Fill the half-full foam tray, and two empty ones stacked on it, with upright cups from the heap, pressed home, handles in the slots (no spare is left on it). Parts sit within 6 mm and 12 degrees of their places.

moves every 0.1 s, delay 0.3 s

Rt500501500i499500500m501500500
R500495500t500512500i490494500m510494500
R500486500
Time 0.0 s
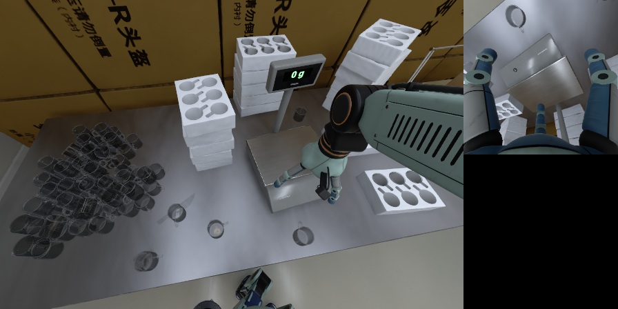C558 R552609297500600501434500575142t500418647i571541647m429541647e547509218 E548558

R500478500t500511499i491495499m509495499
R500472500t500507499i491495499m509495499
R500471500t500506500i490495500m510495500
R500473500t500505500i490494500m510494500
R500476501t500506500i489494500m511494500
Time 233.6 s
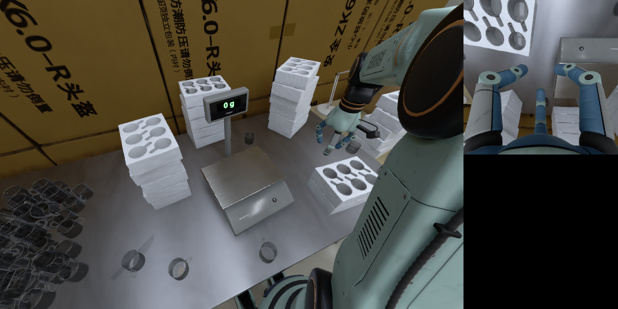C548 R581603354502600501400502499049t500467647i529516647m472516647e552514278 E478547

R432492499499489502500
R432492499499489502500
R434492499499489502500
R433492498499488502500
R432492498499488501500
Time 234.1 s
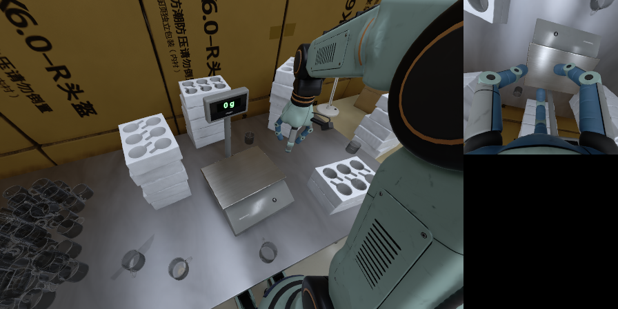C548 R545598354502600501402502478049t500467647i529516647m472516647e544511271 E478547

R433492498499489501500
R433493498499489502500
R433493499499489502500
R433493498499489501500
R433493498499489501500
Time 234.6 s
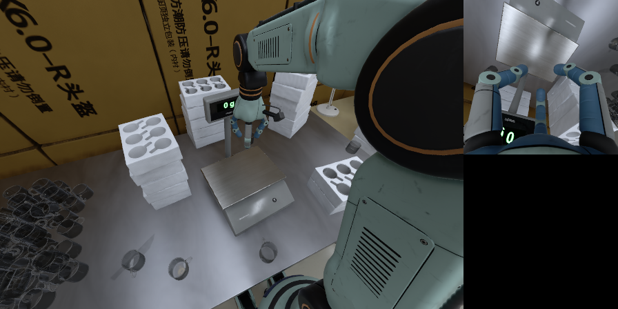C548 R510593353502600501410502457049t500467647i529516647m472516647e539512273 E478547

R435493498499489501500
R439495498499490501500
R443496498499491501500
R452498499499492501500
R460500499499493501500
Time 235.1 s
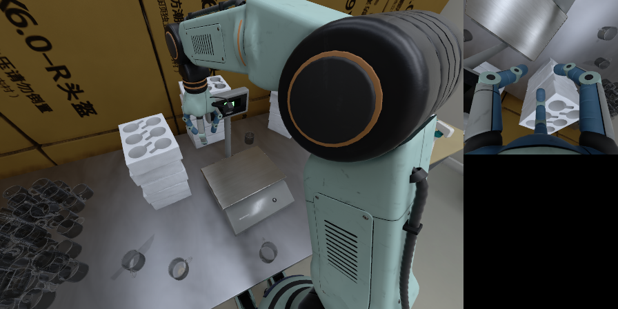C548 R475588353501600501420502440049t500467647i529516647m472516647e527518282 E478547

R470505499499495501500
R481508499500497501500
R491506500
R498502500
hold
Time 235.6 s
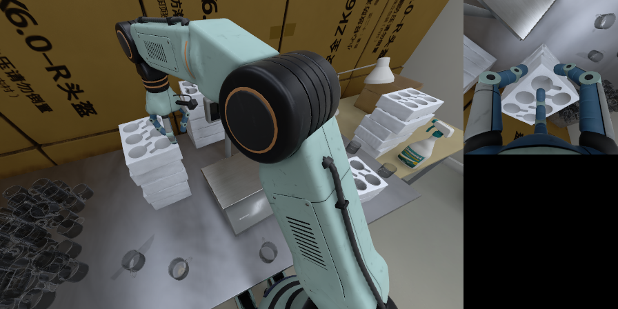C548 R453589352501600500428501430049t500467647i529516647m472516647e513527290 E478547

hold
R499511500
R498522501500499500500
R498526501
R499525501
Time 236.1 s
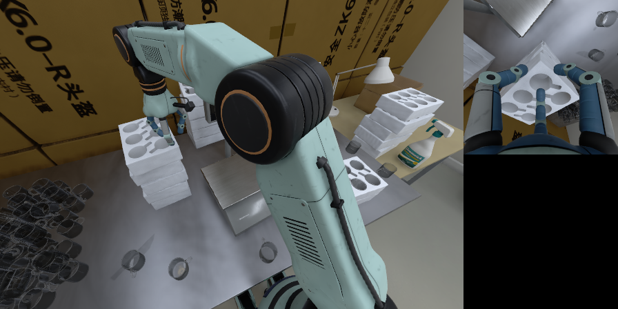C548 R452590352500600501429501430049t500467647i529516647m471516647e512528290 E478547

R500521500
R500515500
R500507500
hold
hold
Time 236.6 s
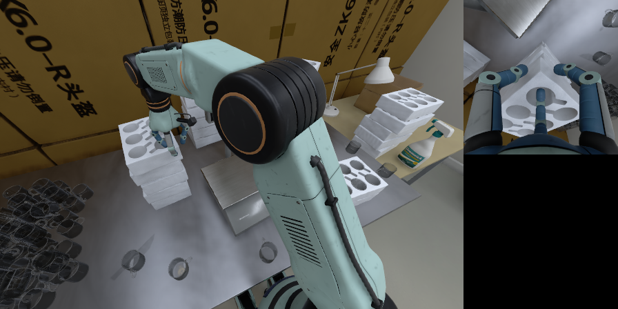C548 R451603353500600500430501429049t500467647i529516647m472516647e511529291 E478547

Rt500507500i494497500m506497500
Rt500513500i489494500m511494500
Rt500513500i489494500m511494500
Rt500509500i489494500m511494500
Rt500506499i494497499m505497499
Rt500502499
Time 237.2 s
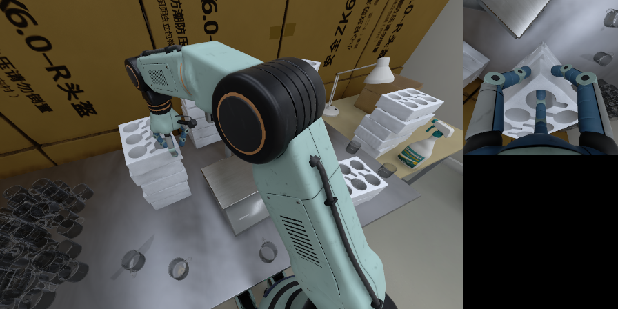C548 R451604353500600500430501429034t500476647i523513647m478513647e511529291 E478547

Rt500505498i494497497m505497497
Rt500508496i490494495m510494495
R500498500t500511495i487493493m513492493
R500489500
R501477500500501500500
R504466499500503500500
R507457498500505500500
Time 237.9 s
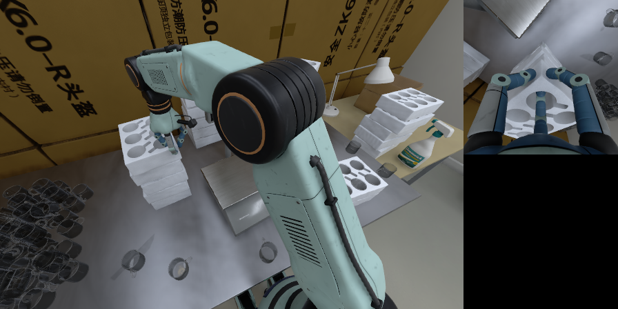C548 R451603353500600500430501429021t500482646i516509646m484510646e511529291 E478547

R513449496500510500500
R518444494500514500500
R522441493499516500500
R524443493499517500500
R529447493500522500500
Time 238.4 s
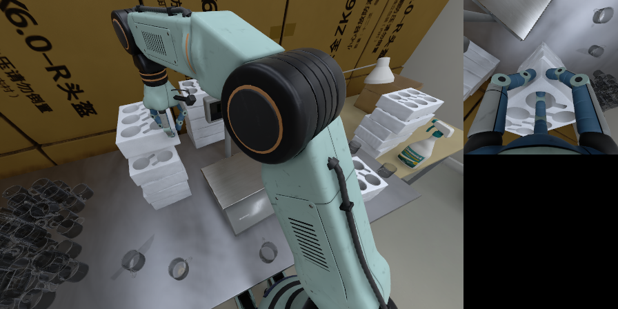C548 R455580351500600501422501438021t500482646i516509646m483509646e514526289 E478547

R535456491500527499500
R540471490500529499500
R543484491500531500500
R543493492500532500500
R543496492499532499500
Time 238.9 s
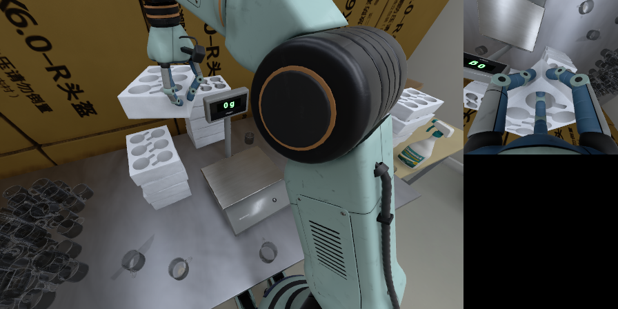C548 R471553347500600500403500475021t500483646i516509646m483509646e521521284 E478547

R542498493499532499500i490493495m513493493
R542501494500532499500
R542504494500531499500
R543506494500531499500
R543509496500532499500
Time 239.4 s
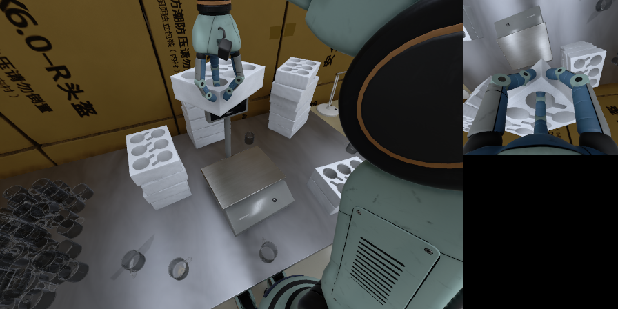C548 R495550342500600500406500535021t500482646i516509646m483509646e536513272 E478547

R542512497500532499500
R543515497500532499500
R542517498501531499500
R543520499501532499500
R543522500500532499500
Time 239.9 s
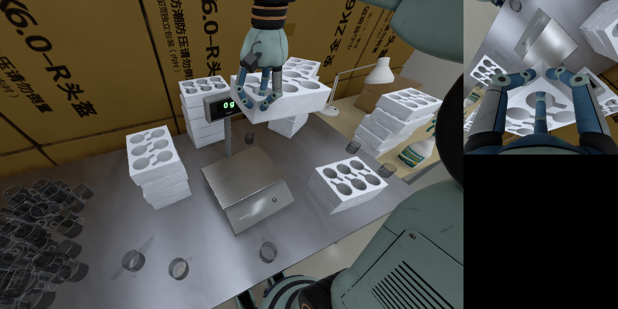C548 R518555340499600499443500582021t500482646i516509646m483510646e543509260 E478547

R543523500500532499500
R542523501500531499500
R542523502500531499500
R541523503500531499500
R542524505500532498500
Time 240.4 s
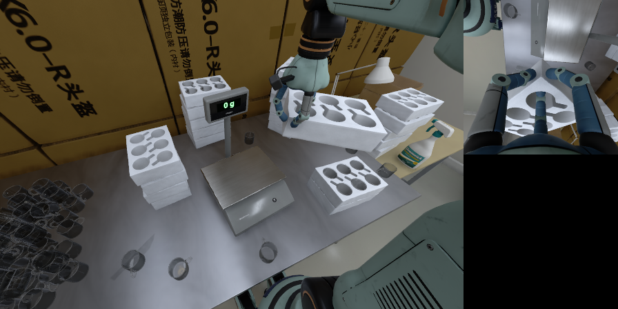C548 R542567339499600499501501600021t500482646i516509646m484510646e544508254 E478547

R542524505500532498500
R541524506500531499500
R542524507500532499500
R542524508500531499500
R542525508500531499500
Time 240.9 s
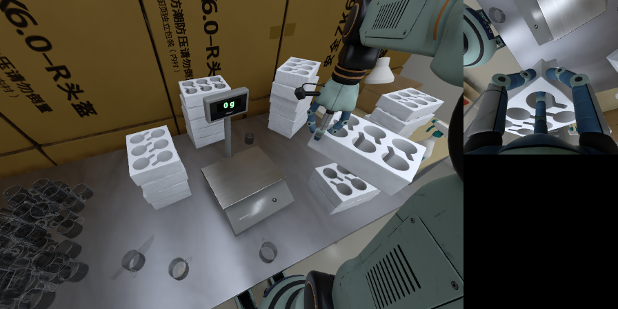C548 R565580342499600500558501582021t500482646i516509646m484510646e544509258 E478547

R542525509500532498500
R542525511500532498500
R541525512500531499500
R541525512501531499500
R542525513500532499500
